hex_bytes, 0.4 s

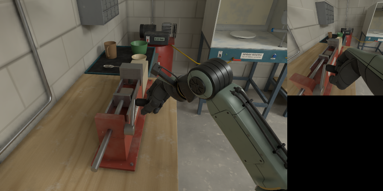R 5 358 478, -57 82 8, 14 0 99, 0, tips 20 33 147, 25 39 91, 5 55 143, -14 48 131. Camera 565, 0 55 83, 100 1 0

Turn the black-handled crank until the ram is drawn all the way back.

8604DA7857FF800801FFF8008008008008007F27F4866820802853834
